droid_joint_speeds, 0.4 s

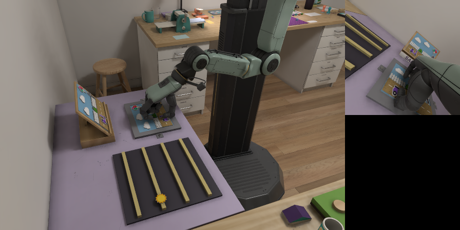R joints 77 -1 111 -8 -66 10, 190 -503 6, 1 -14 -99, 6 -99 14, 21, tips 22 29 127, 22 85 130, 8 52 89, -13 48 80. Torso joints 655. Base. Camera 940 -638 577, -78 20 -59, 25 97 -1

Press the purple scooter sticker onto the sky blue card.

[0.00, 0.00, -0.03, 0.00, 0.03, 0.01, 0.80, 0.002, -0.002, 0.003, 0.000, 0.000, 0.000, 0.000, 0.000, 0.000, 0.000, 0.000, 0.000, -0.001, 0.000, 0.000, 0.000]
